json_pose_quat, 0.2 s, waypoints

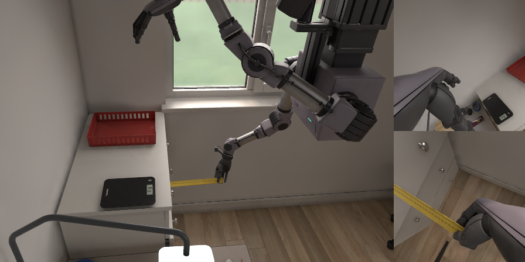R 299 -347 137, 29 80 -52, 11 -57 -82, 0, tips 14 40 123, 21 53 125, 5 51 124, -11 48 121, -29 50 109. L 622 23 1058, 0 0 -100, -100 0 0, 96, tips 15 12 123, 26 -105 124, 5 -106 125, -16 -106 122, -40 -102 103. Base. Camera 629 968 1325, -12 -84 -54, -99 12 4
{"right": {"position": [0.299, -0.347, 0.137], "rotation": [0.465, -0.872, 0.020, -0.154], "gripper": 0.000, "thumb": [0.014, 0.040, 0.123], "index": [0.021, 0.053, 0.125], "middle": [0.005, 0.051, 0.124], "ring": [-0.011, 0.048, 0.121], "little": [-0.029, 0.050, 0.109]}, "left": {"position": [0.622, 0.023, 1.058], "rotation": [0.000, 0.707, -0.707, 0.000], "gripper": 0.096, "thumb": [0.015, 0.012, 0.123], "index": [0.026, -0.105, 0.124], "middle": [0.005, -0.106, 0.125], "ring": [-0.016, -0.106, 0.122], "little": [-0.040, -0.102, 0.103]}, "base": [0.000, 0.000, 0.000]}

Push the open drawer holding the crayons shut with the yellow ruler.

{"right": {"position": [0.318, -0.348, 0.138], "rotation": [0.464, -0.871, 0.018, -0.158], "thumb": [0.020, 0.075, 0.104], "index": [0.019, 0.029, 0.112], "middle": [0.005, 0.044, 0.121], "ring": [-0.011, 0.044, 0.119]}, "left": {"position": [0.622, 0.022, 1.059]}}
